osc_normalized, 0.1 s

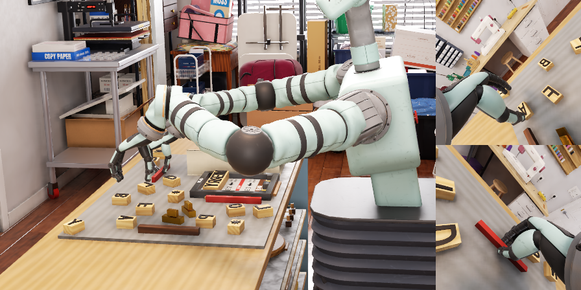R 631 -91 25, 0 0 -100, 100 0 0, 7, tips 13 27 105, 18 48 106, 3 46 106. L 580 275 122, 0 0 -100, -100 1 0, 53, tips 13 -6 105, 18 -72 106, 4 -72 106. Base. Camera 42 1784 617, 21 -94 -26, -98 -21 -3

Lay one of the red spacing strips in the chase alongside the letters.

[-0.003, -0.002, -0.002, 0.000, 0.000, 0.000, 1.00, 0.000, 0.017, -0.002, 0.000, 0.000, 0.000, 0.000, -0.010, 0.000, 0.000, 0.000, 0.000, 0.000, 0.000, 0.000, -0.32, 0.000, 0.000, 0.000, 0.000, 0.000, 0.000, 0.000, 0.000, 0.000, 0.000, 0.000, 0.000]
